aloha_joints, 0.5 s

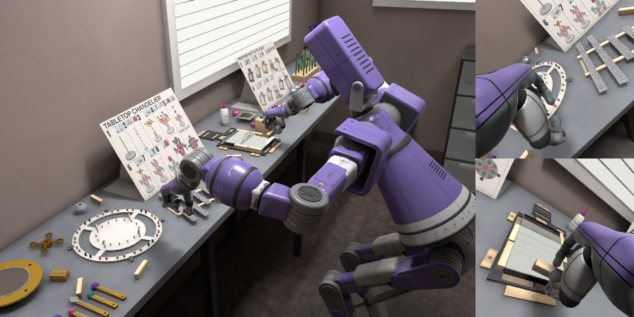R joints 150 54 -116 126 47 -72 92, 559 -188 72, 19 -4 -98, 97 -16 19, 2, tips 18 34 106, 19 57 108, 6 45 64, -10 42 58. L joints 138 97 -88 95 97 -66 -11, 466 515 107, 0 -1 -100, -99 14 0, 11, tips 18 -28 106, 18 -65 108, 7 -43 74, -10 -40 66. Torso joints 253. Base. Camera -290 1344 827, 50 -74 -45, -84 -54 -3
[2.405, 1.699, -1.543, 1.663, 1.687, -1.156, -0.186, 0.11, 0.018, -0.028, 0.106, 0.018, -0.065, 0.108, 0.007, -0.043, 0.074, -0.010, -0.040, 0.066, 2.613, 0.943, -2.027, 2.206, 0.817, -1.260, 1.604, 0.02, 0.018, 0.034, 0.106, 0.019, 0.057, 0.108, 0.006, 0.045, 0.064, -0.010, 0.042, 0.058, 0.253, 0.000, 0.000, 0.000]

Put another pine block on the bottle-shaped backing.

[2.327, 1.638, -1.539, 1.281, 1.672, -1.081, -0.256, 0.12, 0.018, -0.028, 0.106, 0.017, -0.066, 0.108, 0.007, -0.044, 0.074, -0.010, -0.040, 0.066, 2.536, 1.132, -2.043, 2.202, 0.689, -1.005, 1.351, 0.00, 0.018, 0.038, 0.104, 0.020, 0.053, 0.106, 0.006, 0.045, 0.064, -0.010, 0.041, 0.058, 0.254, 0.000, 0.000, 0.000]
